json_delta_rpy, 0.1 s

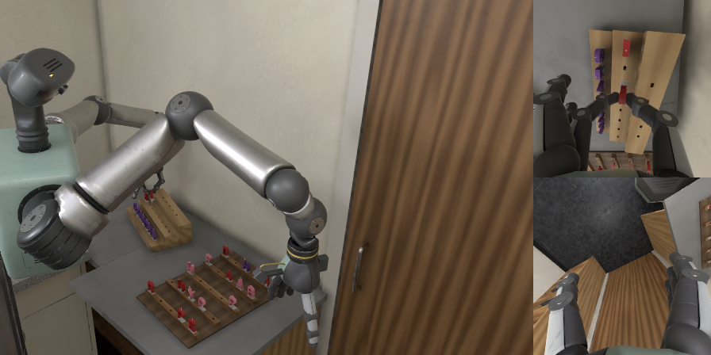R 501 -451 1297, 0 0 -100, 0 100 0, 126, tips 0 -75 145, 23 74 147, 0 74 147, -23 74 147. L 431 694 1001, -7 -1 -100, 99 13 -8, 5, tips 0 13 144, 23 -78 145, 0 -10 146, -23 -77 146. Base. Camera 101 -1130 2006, 38 81 -45, 92 -40 5

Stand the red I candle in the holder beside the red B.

{"left": {"position": {"x": -1.0, "y": 7.2, "z": -2.9}, "grip": 0.00}}
